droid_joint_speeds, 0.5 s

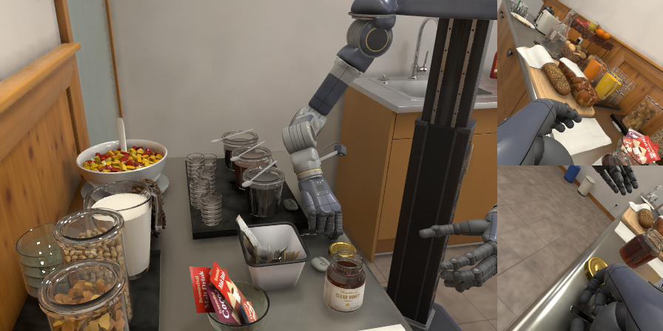R joints 46 33 -66 85 54 -69 -39, 498 -115 -3, 0 1 -100, 54 84 1, 10, tips 17 30 106, 18 65 108, 7 44 74, -10 41 66, -21 39 60. L joints 66 26 -81 89 45 -15 62, 607 138 121, 51 -82 -26, -85 -53 0, 88, tips 15 5 124, 21 -98 125, 4 -98 125, -13 -99 121, -28 -99 105. Torso joints 678. Camera 1286 214 546, -75 -52 -41, -57 82 0

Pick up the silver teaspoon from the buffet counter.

[-0.01, 0.01, 0.00, -0.02, 0.01, 0.00, -0.02, 0.97, 0.000, 0.012, -0.001, 0.001, -0.008, 0.000, 0.000, 0.000, 0.000, 0.000, 0.000, 0.000, 0.000, 0.000, 0.000, 0.00, 0.00, 0.00, 0.00, 0.00, 0.00, 0.00, 0.08, 0.000, 0.000, 0.000, 0.000, 0.000, 0.000, 0.000, 0.000, 0.000, 0.000, 0.000, 0.000, 0.000, 0.000, 0.000, 0.000]
